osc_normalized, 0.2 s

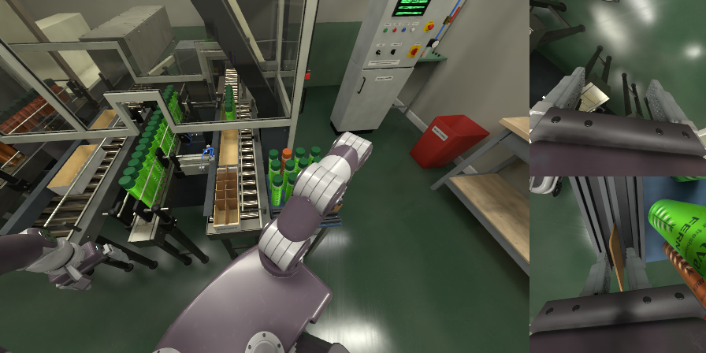R 77 -593 106, -3 -2 -100, 77 -63 -1, 28. L 411 212 310, 0 0 -100, 0 100 0, 94. Base. Head -45 52. Camera -6 -56 907, 44 -43 -79, -71 -71 0

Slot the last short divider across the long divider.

[0.000, -0.004, -0.039, 0.000, 0.000, 0.000, 0.41, 0.000, 0.000, 0.000, 0.000, 0.000, 0.000, -1.00, 0.000, 0.000, 0.000, 0.000, 0.000]
